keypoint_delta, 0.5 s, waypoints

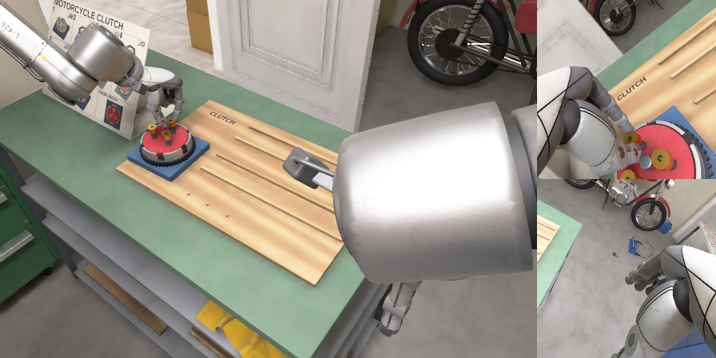R 144 355 219, 0 100 0, 76 0 65, 104, tips 9 -10 133, 25 112 135, 7 113 135, -11 113 131. L -228 563 755, -2 100 0, -60 -1 -80, 5, tips 16 -35 134, 17 -64 135, 7 -48 71, -11 -45 63. Camera 659, -1 71 71, 100 2 0

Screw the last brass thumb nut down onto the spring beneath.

R500500500501500499501501499 L497500501499500516508500483t501482494i503519493m500499496r500499498
